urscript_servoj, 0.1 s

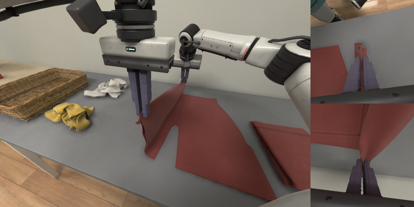R joints 109 40 -102 67 -101 85 -115, 651 -389 900, 33 -28 -90, 64 77 -1, 5. L joints 121 -2 -84 76 -60 101 -137, 370 -76 992, -1 0 -100, 64 77 0, 7. Torso joints 200. Base. Head -20 37. Camera 151 -30 1183, 75 -27 -60, -34 -94 0
servoj([1.8950, 0.7063, -1.7863, 1.1679, -1.7556, 1.4762, -2.0084]) # right
rq_move(245) # right
servoj([2.1052, -0.0300, -1.4710, 1.3286, -1.0559, 1.7632, -2.3956]) # left
rq_move(241) # left
set_torso([0.200])
set_base([0.000, 0.000, 0.0000])
set_head([-0.3498, 0.6496])

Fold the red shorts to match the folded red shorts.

servoj([1.8958, 0.6243, -1.8091, 1.0981, -1.7239, 1.4521, -2.0286]) # right
rq_move(255) # right
servoj([2.1216, 0.0193, -1.4923, 1.3705, -1.0335, 1.7515, -2.3655]) # left
rq_move(244) # left
set_base([0.000, 0.000, -0.0362])
set_head([-0.3485, 0.6492])
